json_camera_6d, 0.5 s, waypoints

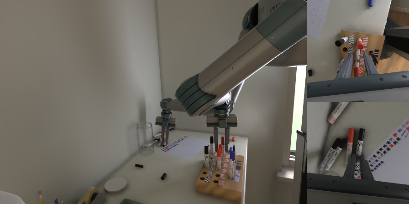R 76 263 1227, -4 97 23, 97 9 -22, 15. L 323 224 885, 8 97 21, 98 -4 -21, 33. Base. Camera 530, -8 -98 -21
{"right": {"position": [0.076, 0.263, 1.227], "rotation": [0.233, -0.218, 0.948, 0.972, 0.091, -0.218], "gripper": 0.015}, "left": {"position": [0.323, 0.224, 0.885], "rotation": [0.197, -0.220, 0.955, 0.977, -0.037, -0.210], "gripper": 0.033}, "base": [0.000, 0.000, 0.000]}

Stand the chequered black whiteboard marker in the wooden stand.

{"right": {"position": [0.078, 0.236, 1.211], "rotation": [0.233, -0.218, 0.948, 0.972, 0.092, -0.217], "gripper": 0.009}, "left": {"position": [0.321, 0.194, 0.878], "rotation": [0.197, -0.220, 0.955, 0.977, -0.036, -0.210], "gripper": 0.033}, "base": [0.000, 0.000, -0.001]}
